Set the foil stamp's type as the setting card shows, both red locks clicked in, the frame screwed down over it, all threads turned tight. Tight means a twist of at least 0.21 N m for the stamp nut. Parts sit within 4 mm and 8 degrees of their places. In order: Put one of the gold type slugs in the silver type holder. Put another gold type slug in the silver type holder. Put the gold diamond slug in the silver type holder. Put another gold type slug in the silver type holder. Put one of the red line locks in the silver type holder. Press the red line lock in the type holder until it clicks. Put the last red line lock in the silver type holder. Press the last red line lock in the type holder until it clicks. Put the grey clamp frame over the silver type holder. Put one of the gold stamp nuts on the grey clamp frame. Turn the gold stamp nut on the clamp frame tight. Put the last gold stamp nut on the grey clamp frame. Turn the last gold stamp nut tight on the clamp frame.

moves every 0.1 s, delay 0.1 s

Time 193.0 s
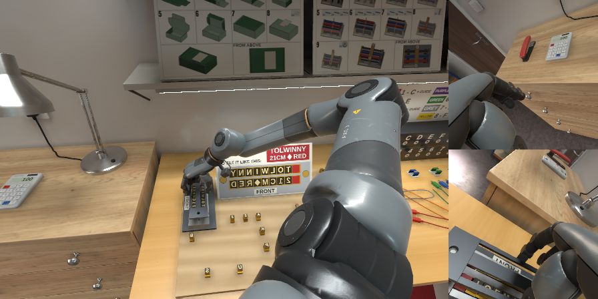C538 R474633370500600501400500506034t516510624i526578625m506545563r486543556e563540335 L361574269500600500577500436096t517513622i529394623m506393625r482393621e386576177 E449538

R500500499500501500500
R500499499500502500500
R500499499500502500500
R500499500500502500500
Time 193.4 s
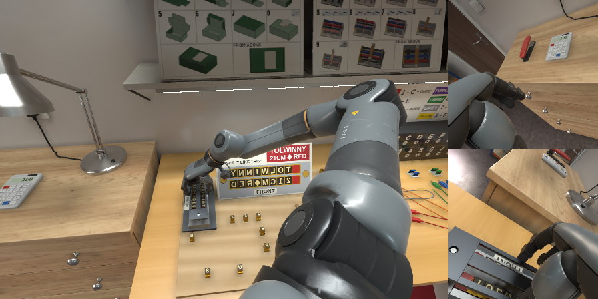C538 R474634370500600501400500507034t516510624i526578625m506545563r486543556e563540335 L361574269500600500577500436096t517513622i529394623m506393625r482393621e386576177 E449538

R500499500500503500500
hold
R500499499
R500500499500499500500
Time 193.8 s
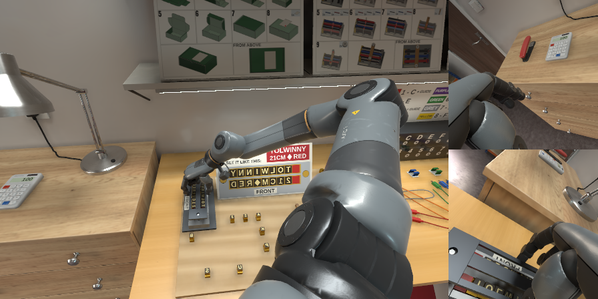C538 R474635370500600501401500510034t515510624i526578625m506545563r486543556e563540335 L361574269500600500577500436096t517513622i529394623m506393625r482393621e386576177 E449538

R500501499500498500500
R500501500500498500500
R500501500
hold
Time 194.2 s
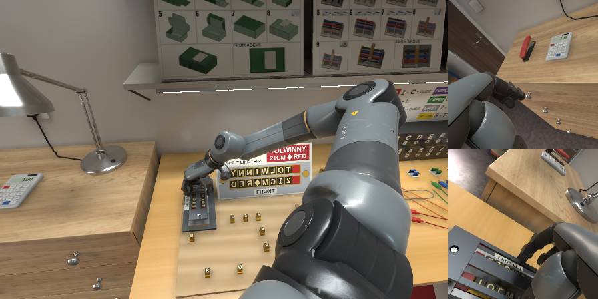C538 R474635370500600501400500508034t516510624i526578625m506545563r486543556e563541335 L361574269500600500577500436096t517513622i529394623m506393625r482393621e386576177 E449538

R500500500500501500500
hold
hold
hold
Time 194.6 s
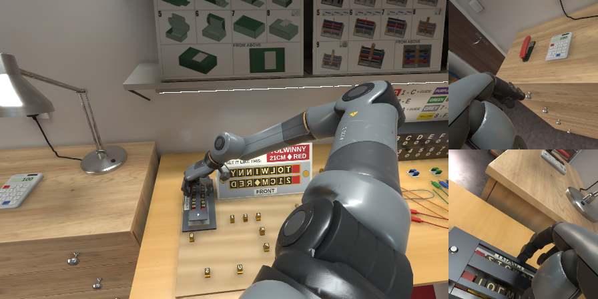C538 R474636370500600501400500508034t516510624i526578625m506545563r486543556e563541335 L361574269500600500577500436096t517513622i529394623m506393625r482393621e386576177 E449538

R500500499
R500502499
R500503499t505520498i498481497
R501502500
R500501500
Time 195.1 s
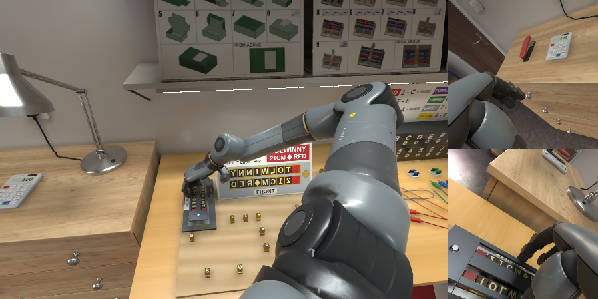C538 R474637370500600501400500508035t516510624i526578625m506545563r486543556e563542335 L361574269500600500577500436096t517513622i529394623m506393625r482393621e386576177 E449538

R499500500
R499501500
R500502500
R500503499
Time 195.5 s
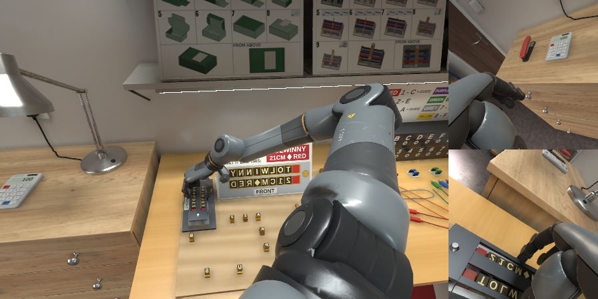C538 R474638370500600501400500508035t517510624i526578625m506545563r486543556e563543336 L361574269500600500577500436096t517513622i529394623m506393625r482393621e386576177 E449538

R500504499
hold
hold
hold
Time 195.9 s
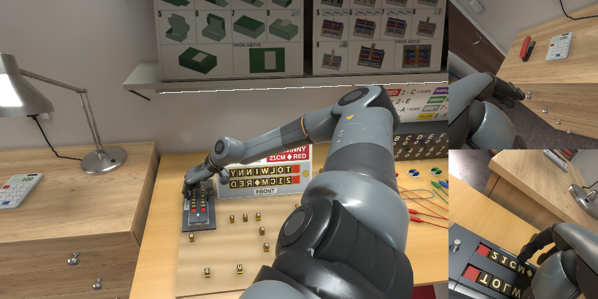C538 R474640370500600501400500508035t517510624i526578625m506545563r486543556e562544336 L361574269500600500577500436096t517513622i529394623m506393625r482393621e386576177 E449538

R500500500t503515499i499486498
Rt501505500i500495500
Rt500499500i500501500
Rt500499500i500501500
Rt500498500i500502500
Rt500498500i500502500
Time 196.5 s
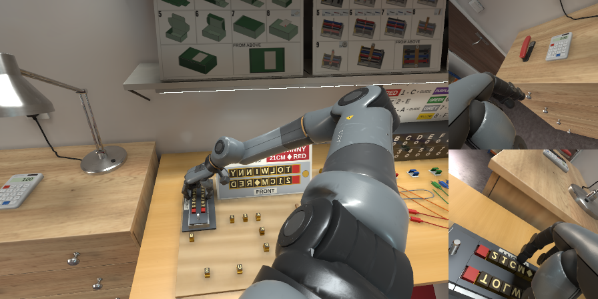C538 R474640370500600501400500508037t517508624i527580625m506545563r486543556e562544336 L361574269500600500577500436096t517513622i529394623m506393625r482393621e386576177 E449538

Rt501495500i501507500m500500502r500499502
Rm500500506r500499505
Rt500499500r500499505
Rm500500506r500499505
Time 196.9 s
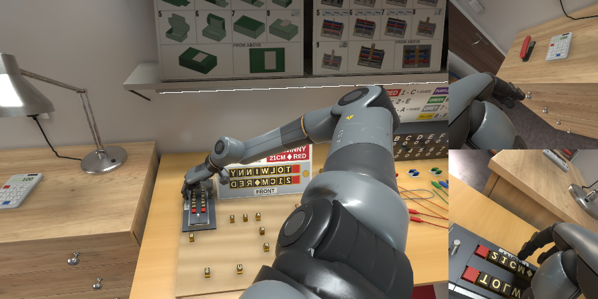C538 R474640370500600501400500509045t517504624i527586625m506544567r487542559e562544336 L361574269500600500577500436096t517513622i529394623m506393625r482393621e386576177 E449538

R500498500m500500505r500499505
R500487500t500501500m500499505r500499505
R502477499
R513480496501497501500m500500502
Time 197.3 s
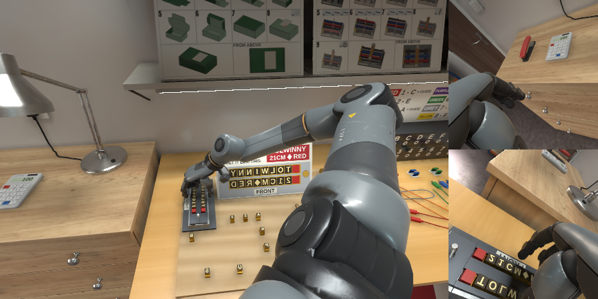C538 R474636370500600501400500509044t517505624i527587625m506544574r487540565e563542335 L361574269500600500577500436096t517513622i529394623m506393625r482393621e386576177 E449538

R527488493500495501500
R543495491500493500500
R552497489500491500500e509466479
R556498488500490500500e509470478
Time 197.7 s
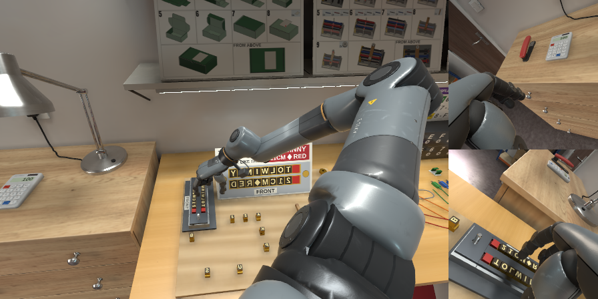C538 R488631367501600502400501500044t517505624i527587625m506544575r487540566e567531330 L361574269500600500577500436096t517513622i529394623m506393625r482393621e386576177 E449538

R556498488500490500500
R556500487500490499500
R556500487500490499500
R556500488499490499500
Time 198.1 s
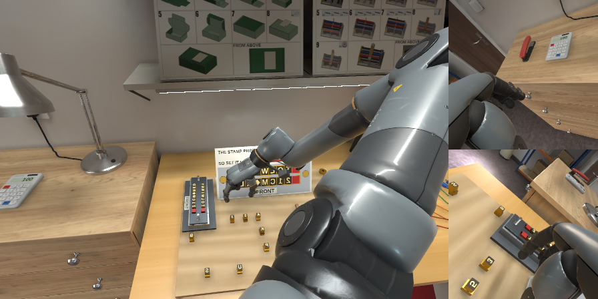C538 R512630361501600502401501485044t517505624i527587625m506544575r487540566e570519320 L361574269500600500577500436096t517513622i529394623m506393625r482393621e386576177 E449538

R557501488499490499500
R557501488500490499500
R556501487500489499500
R556501487499489499500
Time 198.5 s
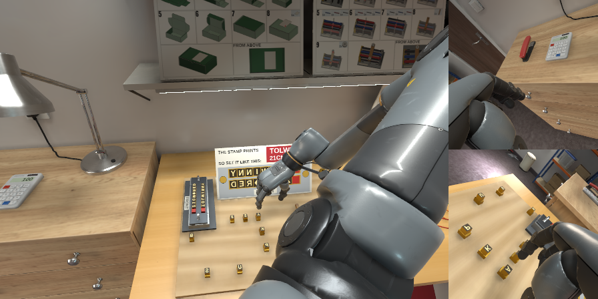C538 R537630355501600503405502470044t517505624i527587625m506544575r487540566e571513314 L361574269500600500577500436096t517513622i529394623m506393625r482393621e386576177 E449538

R556502487499490499500
R556502488499490499500e503502498
R556502488499490499500
R556503488500490500500
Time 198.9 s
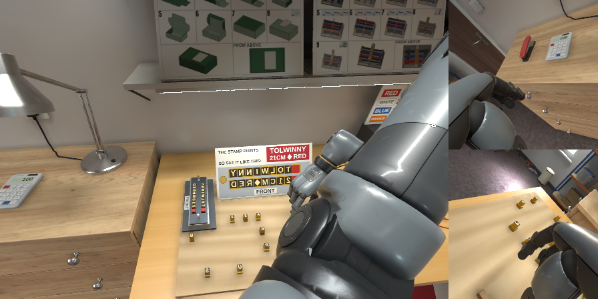C538 R562630350501600502410502456044t517505624i527587625m506544575r487540566e572512312 L361574269500600500577500436096t517513622i529394623m506393625r482393621e386576177 E449538

R556503488500490500500
R555504488499490499500
R555505487499490499500
R555508488500490499500
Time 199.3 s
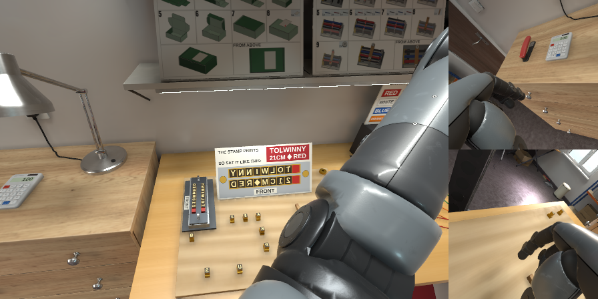C538 R586631344501600502418502442044t517505624i527587625m506544575r487540566e572515315 L361574269500600500577500436096t517513622i529394623m506393625r482393621e386576177 E449538

R552511489500490499500
R540514491500492499500
R526515494500495499500
R512510497500497499500
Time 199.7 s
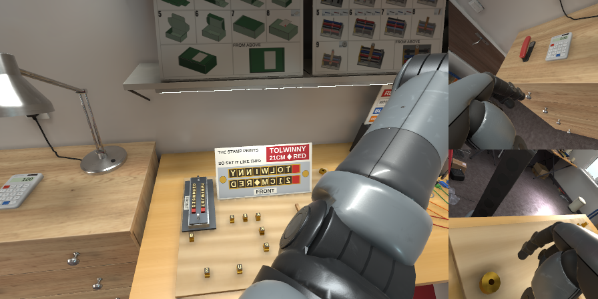C538 R606636339501600501427502432044t517505624i527587625m506544575r487540566e573524321 L361574269500600500577500436096t517513622i529394623m506393625r482393621e386576177 E449538

hold
hold
hold
R501502498t500501500i500499500
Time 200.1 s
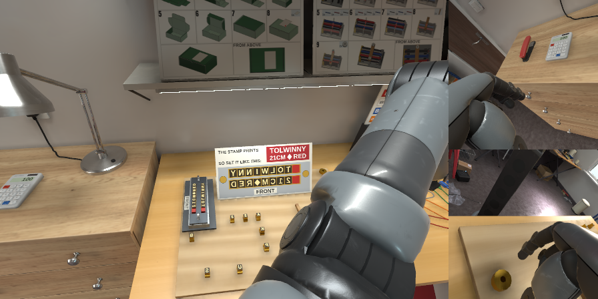C538 R608638339502600501428502431044t517505624i527587625m506544575r487540566e573527323 L361574269500600500577500436096t517513622i529394623m506393625r482393621e386576177 E449538

R503505496t500506500i499493500
R503507495t500510500i499490500
R503508495t500510500i499489500
R502510496t500508500i500495500
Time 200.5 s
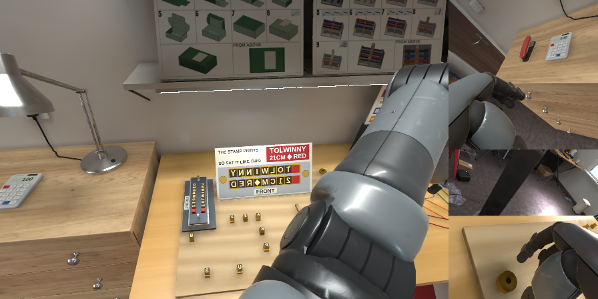C538 R609640337502600501428502431033t517512624i526579625m506544575r487540566e573529323 L361574269500600500577500436096t517513622i529394623m506393625r482393621e386576177 E449538

R501512497t500507500i500494500
R501510499t500500499i499494499m500500499
R500507500t500498500i500497500m500499500
R500503500t500502500m500500501
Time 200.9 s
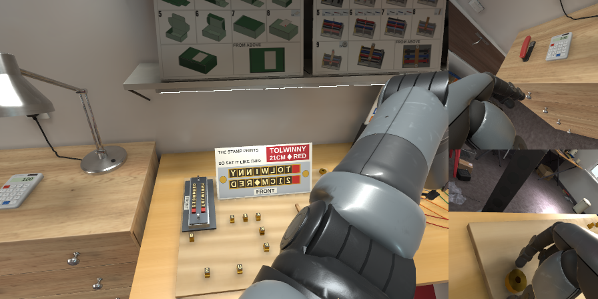C538 R609644336502600501428502431023t517518623i526571625m506544575r487540566e573532325 L361574269500600500577500436096t517513622i529394623m506393625r482393621e386576177 E449538

Rt500506500i499495499m500500499
Rt500502500i500500499m500501500
Rt500501500i500501500
Rt500502500i500499501m500500501
Rt500505500
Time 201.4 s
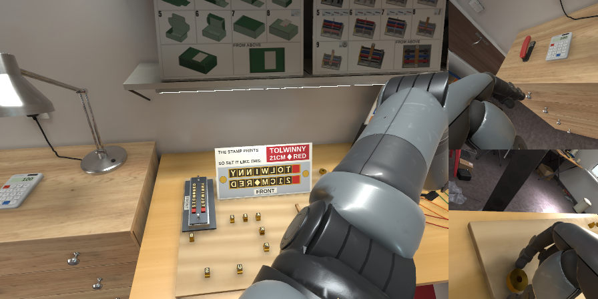C538 R609645336502600501428502431021t517520624i526571624m506544575r487540566e573533325 L361574269500600500577500436096t517513622i529394623m506393625r482393621e386576177 E449538

Rt500505500i500495500
R500500500t500505500i499494500
Rt500504500i500494500
Rt500502499i500497499
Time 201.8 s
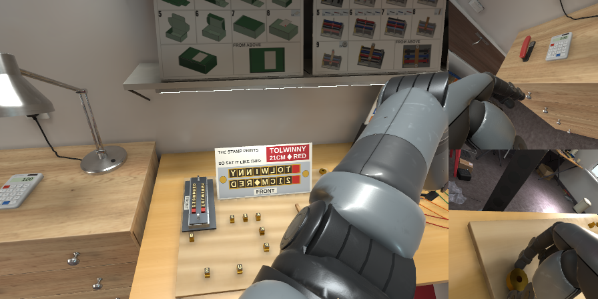C538 R609645336502600501428502430014t517525624i525566626m506544575r487540566e573533325 L361574269500600500577500436096t517513622i529394623m506393625r482393621e386576177 E449538

Rt501508498i500492497m500500498r500500499
Rt501514496i499487495m500500497r500500497
R500498500t502516496i499485495
R500486500m500500497r500500497
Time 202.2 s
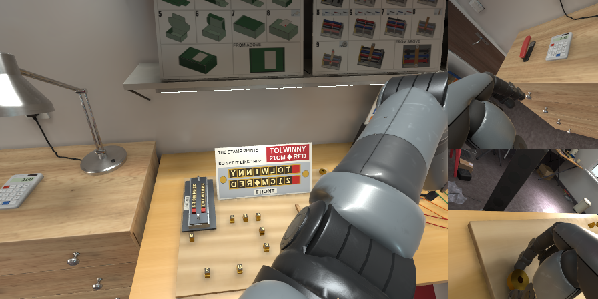C538 R609645336502600501428502430011t516526623i525564624m506544573r487541564e573533325 L361574269500600500577500436096t517513622i529394623m506393625r482393621e386576177 E449538

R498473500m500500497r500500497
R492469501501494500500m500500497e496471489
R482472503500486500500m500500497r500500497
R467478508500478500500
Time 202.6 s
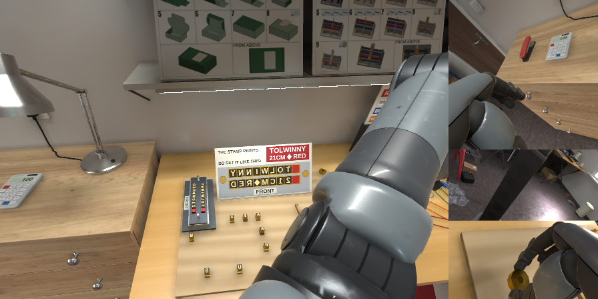C538 R607635337502600502433503426011t516527623i525564624m506544570r487541561e572525322 L361574269500600500577500436096t517513622i529394623m506393625r482393621e386576177 E449538

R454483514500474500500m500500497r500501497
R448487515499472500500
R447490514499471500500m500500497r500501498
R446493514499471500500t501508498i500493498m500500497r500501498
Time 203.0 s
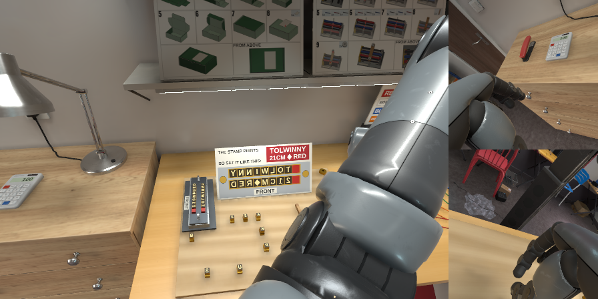C538 R587628342502600502467503406000t518538620i524553621m506544566r487541558e569513316 L361574269500600500577500436096t517513622i529394623m506393625r482393621e386576177 E449538

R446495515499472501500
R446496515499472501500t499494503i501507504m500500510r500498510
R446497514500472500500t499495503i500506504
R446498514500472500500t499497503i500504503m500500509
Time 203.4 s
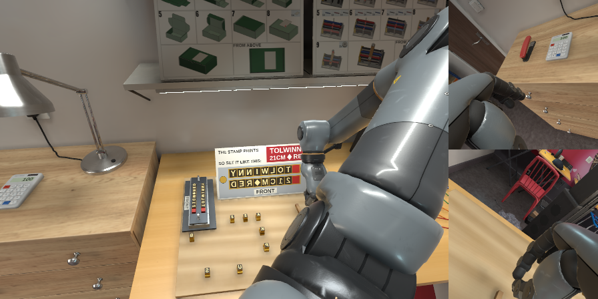C538 R562626349500600502510502400000t517537622i524555623m506543569r487540562e567512317 L361574269500600500577500436096t517513622i529394623m506393625r482393621e386576177 E449538

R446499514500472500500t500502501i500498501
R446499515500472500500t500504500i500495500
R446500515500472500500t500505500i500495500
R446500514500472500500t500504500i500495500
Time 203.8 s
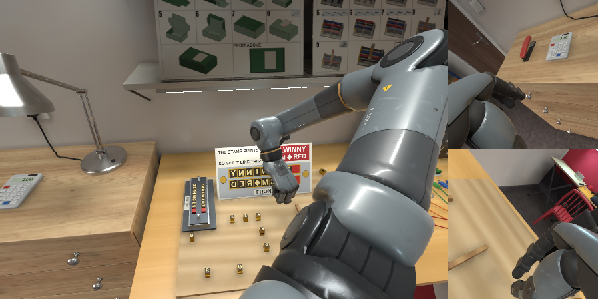C538 R538625355500600501550501413000t517538623i524554625m506544575r487540567e567521324 L361574269500600500577500436096t517513622i529394623m506393625r482393621e386576177 E449538

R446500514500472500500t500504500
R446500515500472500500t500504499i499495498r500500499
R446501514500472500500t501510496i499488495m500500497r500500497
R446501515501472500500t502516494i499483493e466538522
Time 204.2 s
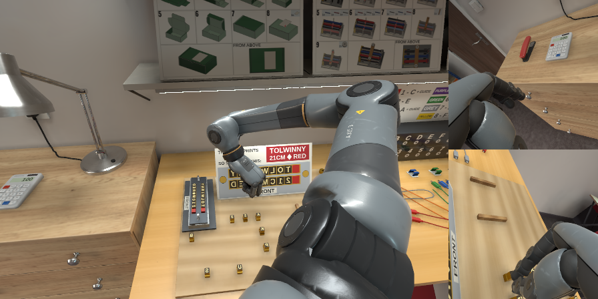C538 R515626361499600499581501442000t516540624i524551625m506544575r487540567e562541335 L361574269500600500577500436096t517513622i529394623m506393625r482393621e386576177 E449538

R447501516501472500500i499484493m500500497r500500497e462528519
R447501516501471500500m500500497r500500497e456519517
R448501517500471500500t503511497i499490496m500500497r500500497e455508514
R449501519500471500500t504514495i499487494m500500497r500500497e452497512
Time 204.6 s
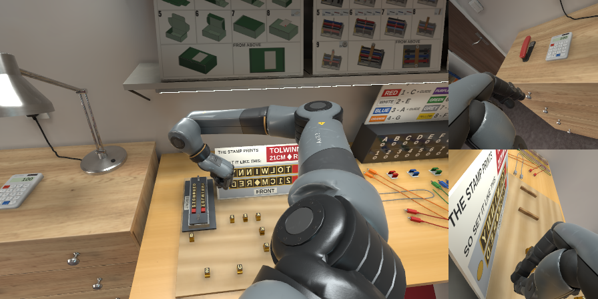C538 R491626369499600499598501481000t515542623i524548624m506544571r487540563e546554344 L361574269500600500577500436096t517513622i529394623m506393625r482393621e386576177 E449538

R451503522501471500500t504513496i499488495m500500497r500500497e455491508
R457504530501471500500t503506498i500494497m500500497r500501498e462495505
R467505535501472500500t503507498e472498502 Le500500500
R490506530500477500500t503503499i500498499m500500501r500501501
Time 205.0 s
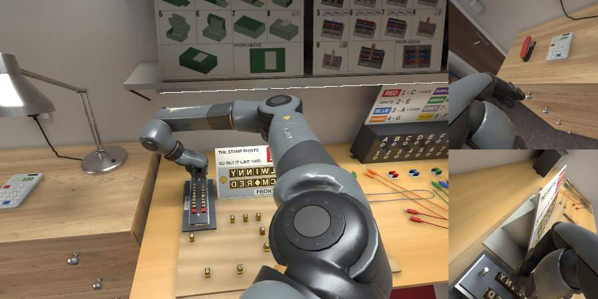C538 R471627380500600499597500524000t515541623i524548624m506544567r487540559e527552348 L362573269500600500577500436096t517513622i529394623m506393625r482393621e386575177 E449538

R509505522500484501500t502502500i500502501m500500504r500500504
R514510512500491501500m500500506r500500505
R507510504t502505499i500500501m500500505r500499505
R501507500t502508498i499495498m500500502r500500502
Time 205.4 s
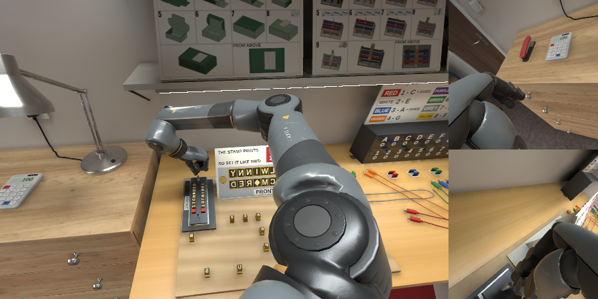C538 R472630388500600499590501544000t515540624i524551625m506544571r487541563e526552348 L361574269500600500577500436096t517513622i529394623m506393625r482393621e385576177 E449538

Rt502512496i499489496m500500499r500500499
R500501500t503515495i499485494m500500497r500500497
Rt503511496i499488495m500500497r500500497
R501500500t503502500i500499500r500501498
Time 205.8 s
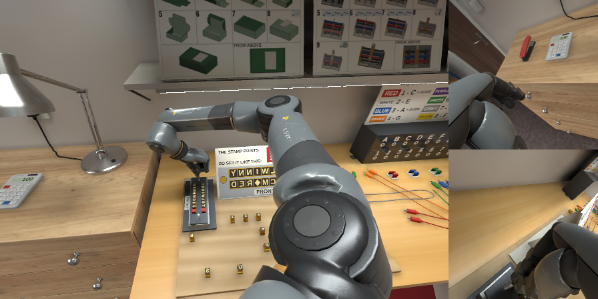C538 R472632388500600499590501544000t514543623i524549624m506544570r487540563e527553348 L361574269500600500577500436096t517513622i529394623m506393625r482393621e386576177 E449538

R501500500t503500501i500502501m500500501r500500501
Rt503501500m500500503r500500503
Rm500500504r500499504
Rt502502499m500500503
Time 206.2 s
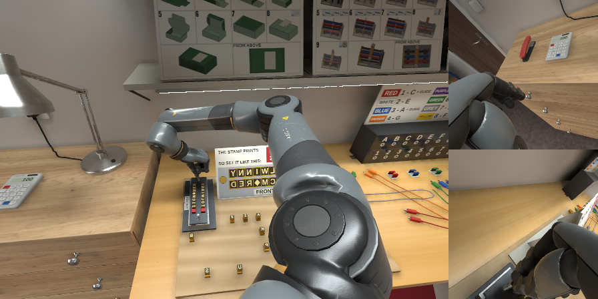C538 R472632388500600499590501544000t515541624i524551625m506544571r487541564e527553348 L361574269500600500577500436096t517513622i529394623m506393625r482393621e386576177 E449538

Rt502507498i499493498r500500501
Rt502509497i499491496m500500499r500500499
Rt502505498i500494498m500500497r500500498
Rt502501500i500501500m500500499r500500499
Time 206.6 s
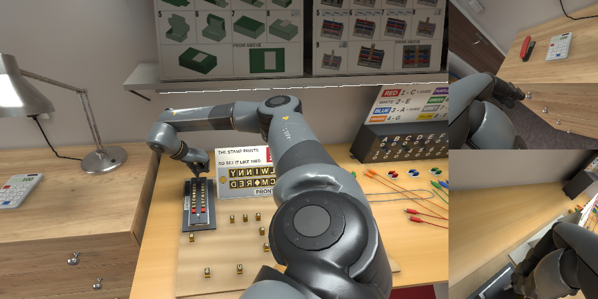C538 R472632388500600499590501544000t514542624i524549624m506544573r487540565e527553348 L361574269500600500577500436096t517513622i529394623m506393625r482393621e386576177 E449538

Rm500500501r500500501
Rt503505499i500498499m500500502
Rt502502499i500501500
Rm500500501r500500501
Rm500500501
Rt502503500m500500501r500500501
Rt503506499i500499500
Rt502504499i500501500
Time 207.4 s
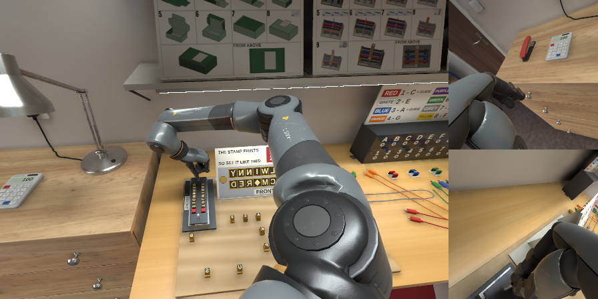C538 R472632388500600499590501544000t515539624i524548624m506544574r487540566e527553348 L361574269500600500577500436096t517513622i529394623m506393625r482393621e386576177 E449538

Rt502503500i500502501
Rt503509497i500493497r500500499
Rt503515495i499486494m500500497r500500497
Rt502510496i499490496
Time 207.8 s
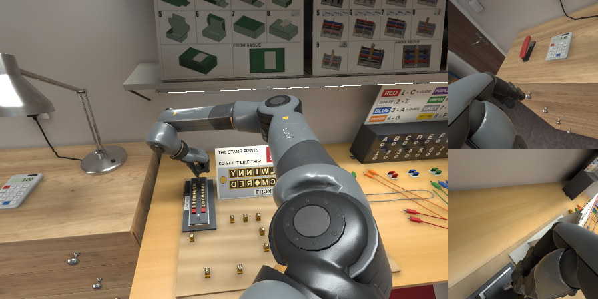C538 R472632388500600499590501544000t515542624i524550625m506544574r487540566e527553348 L361574269500600500577500436096t517513622i529394623m506393625r482393621e386576177 E449538

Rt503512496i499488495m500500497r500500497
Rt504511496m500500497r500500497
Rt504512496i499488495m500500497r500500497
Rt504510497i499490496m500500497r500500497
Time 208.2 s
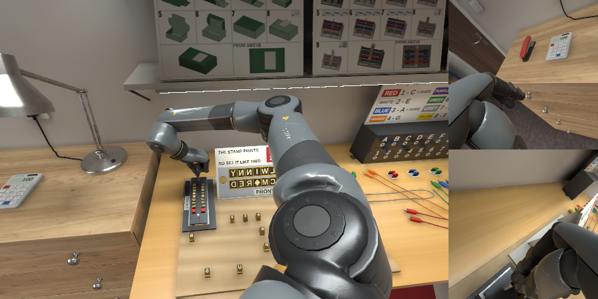C538 R472632388500600499590501544000t514543623i524549625m506544570r487540562e527553348 L361574269500600500577500436096t517513622i529394623m506393625r482393621e386576177 E449538

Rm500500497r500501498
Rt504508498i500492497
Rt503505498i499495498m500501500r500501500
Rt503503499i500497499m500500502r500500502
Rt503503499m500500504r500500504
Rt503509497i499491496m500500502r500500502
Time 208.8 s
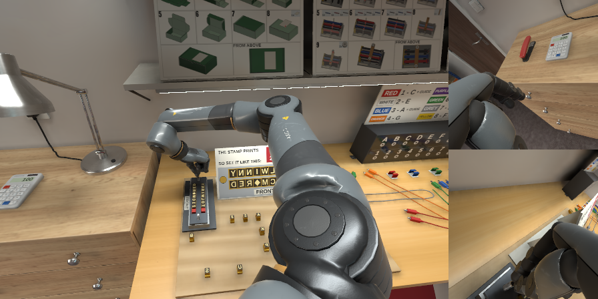C538 R472632388500600499590501544000t514542623i524551625m506544568r487541561e527553348 L361574269500600500577500436096t517513622i529394623m506393625r482393621e386576177 E449538

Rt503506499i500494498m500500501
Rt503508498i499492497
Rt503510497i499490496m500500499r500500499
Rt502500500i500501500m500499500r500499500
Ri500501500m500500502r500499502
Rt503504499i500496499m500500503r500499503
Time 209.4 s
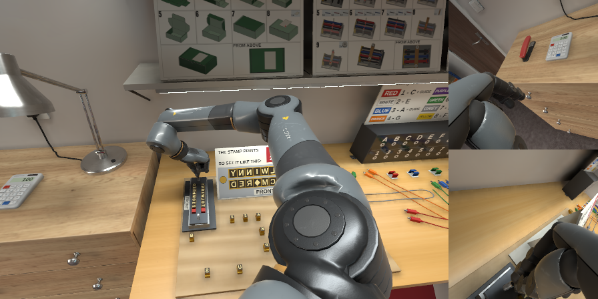C538 R472632388500600499590501544000t514543624i524550625m506544569r487541562e527553348 L361574269500600500577500436096t517513622i529394623m506393625r482393621e386576177 E449538

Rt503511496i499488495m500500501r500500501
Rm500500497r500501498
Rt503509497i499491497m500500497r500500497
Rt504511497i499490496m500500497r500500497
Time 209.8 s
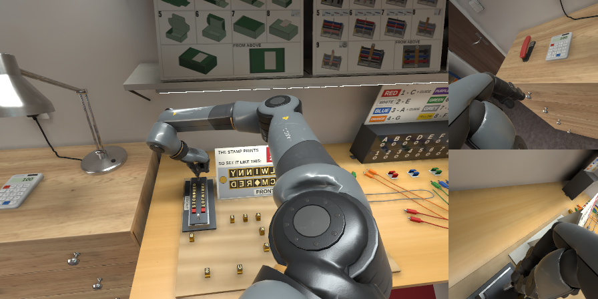C538 R472632388500600499590501544000t514543623i524549624m506544571r487541563e527553348 L361574269500600500577500436096t517513622i529394623m506393625r482393621e386576177 E449538

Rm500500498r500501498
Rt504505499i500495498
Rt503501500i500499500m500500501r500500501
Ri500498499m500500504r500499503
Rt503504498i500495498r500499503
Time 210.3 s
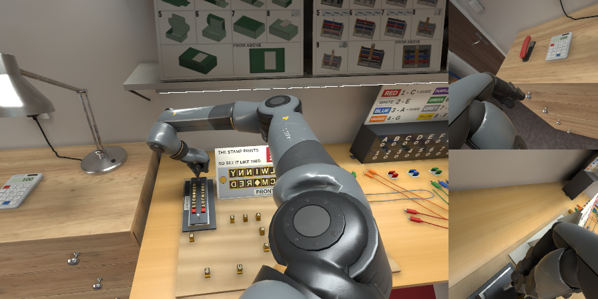C538 R472632388500600499590501544000t514543624i524551625m506544568r487541561e527553348 L361574269500600500577500436096t517513622i529394623m506393625r482393621e386576177 E449538

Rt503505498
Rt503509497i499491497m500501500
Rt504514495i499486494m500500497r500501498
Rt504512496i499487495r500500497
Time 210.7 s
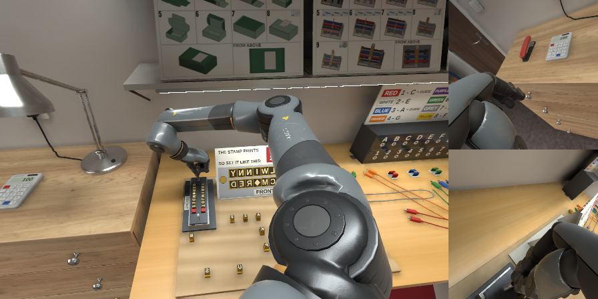C538 R472632388500600499590501544000t514543623i524550625m506544571r487540563e527553348 L361574269500600500577500436096t517513622i529394623m506393625r482393621e386576177 E449538

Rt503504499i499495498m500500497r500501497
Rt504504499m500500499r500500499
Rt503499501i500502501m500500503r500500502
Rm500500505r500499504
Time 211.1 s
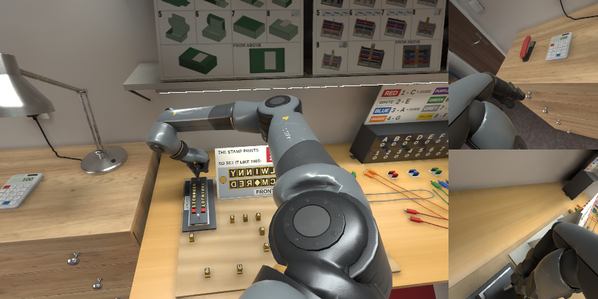C538 R472632388500600499590501544000t514542624i524548624m506544568r487541560e527553348 L361574269500600500577500436096t517513622i529394623m506393625r482393621e386576177 E449538

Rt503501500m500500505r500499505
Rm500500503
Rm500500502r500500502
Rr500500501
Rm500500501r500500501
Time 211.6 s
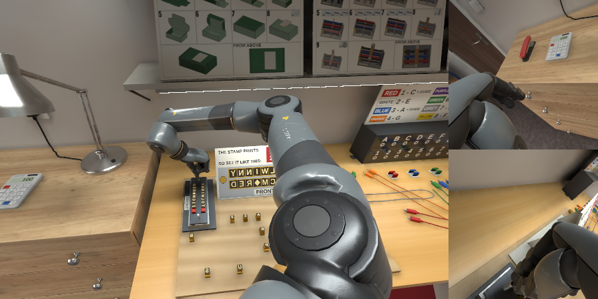C538 R472632388500600499590501544000t515541624i524550625m506544574r487540566e527553348 L361574269500600500577500436096t517513622i529394623m506393625r482393621e386576177 E449538

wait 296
R503493491500504500500 L500488500
R507485481500509500500t502496500i500506501 L500476500
R513480473501513500500t502485500i502519502 L501465500e491475507
R519480468500515500500t502481500i502523501 L501459500e490461500
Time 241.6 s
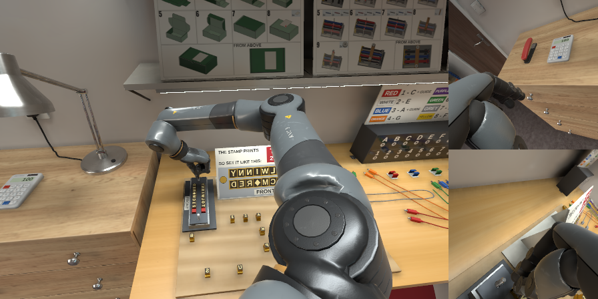C538 R474629384500600499593501538000t515540624i524550625m506544575r487540566e529551348 L361569269500600500577500436096t517513622i529394623m506393625r482393621e385573179 E449538

R527483467499515500500t501482500i502520500 L500456499e492457498
R532488468499514500500i501510498 L500457499e495458498
R536494471499514500500 L501465499e497469502
R537499473499514499500 L500474500e498477501
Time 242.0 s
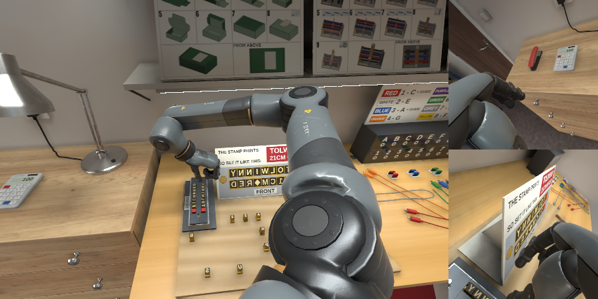C538 R484621370499600500599501517021t517521624i526574626m506544575r487540566e539546346 L361551269500600500577500436096t517513622i529394623m506393625r482393621e381556179 E449538

R537502472499514499500 L500487500
R536502470499515500500
R537499471500512500500
R537495474499508499500
